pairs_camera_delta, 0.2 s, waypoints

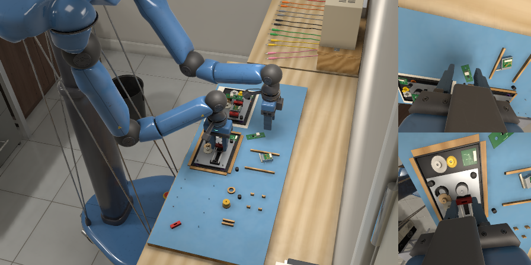R 75 48 1858, 8 69 72, 95 16 -26, 35. L 265 -41 1900, 6 72 70, -30 68 -67, 48. Base. Camera 1400, -7 -71 -70

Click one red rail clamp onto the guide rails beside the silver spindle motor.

R: rotation rx=-1.0 ry=-0.2 rz=+0.4 grip=-34 | L: position x=+1 y=+0 z=-1 rotation rx=+0.1 ry=+0.7 rz=+0.1 | base forward=+0 left=+0 turn_left=+0.0
